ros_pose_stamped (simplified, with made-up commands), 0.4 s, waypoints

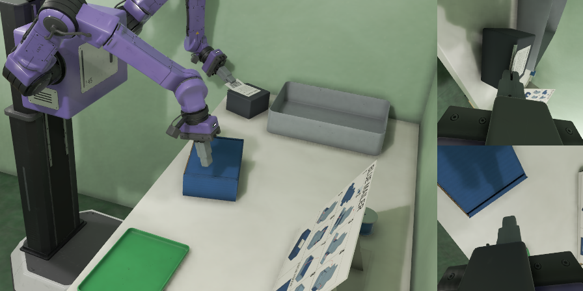R 571 -179 907, 25 7 -97, 97 -9 25, 0. L 390 458 848, 85 -26 -47, 45 -14 88, 2. Base. Camera 1028 -1306 1670, -30 81 -51, 92 39 7
right_pose: {position: {x: 0.5713, y: -0.1788, z: 0.9067}, orientation: {x: 0.728, y: 0.673, z: 0.116, w: 0.061}}
right_gripper: {position: 0.0000}
left_pose: {position: {x: 0.3904, y: 0.4581, z: 0.8477}, orientation: {x: 0.690, y: 0.508, z: 0.307, w: 0.415}}
left_gripper: {position: 0.0020}
base: {forward: 0.0000, left: 0.0000, turn_left: 0.000}

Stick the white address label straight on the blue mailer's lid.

right_pose: {position: {x: 0.5717, y: -0.1789, z: 0.9061}, orientation: {x: 0.728, y: 0.673, z: 0.116, w: 0.059}}
right_gripper: {position: 0.0003}
left_pose: {position: {x: 0.3911, y: 0.4580, z: 0.8537}, orientation: {x: 0.690, y: 0.508, z: 0.307, w: 0.414}}
left_gripper: {position: 0.0003}
base: {forward: -0.0001, left: 0.0000, turn_left: 0.001}
